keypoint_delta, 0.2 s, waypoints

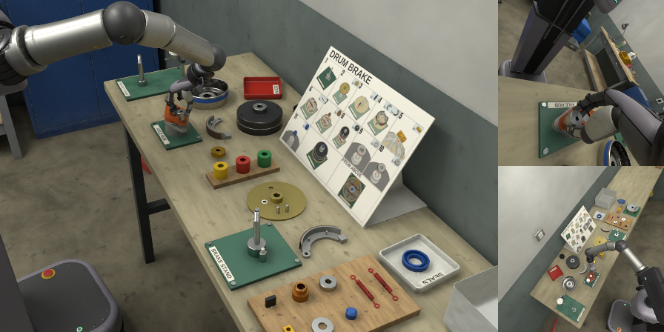R -187 797 1354, 0 100 0, -92 0 39, 20, tips 12 23 104, 20 55 105, 5 55 105, -9 36 47. Base. Camera 898, 0 59 81, 100 0 0

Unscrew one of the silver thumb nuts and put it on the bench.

R500490500487500505513500495t503519494i499492498m500493497r500500501 B500500500
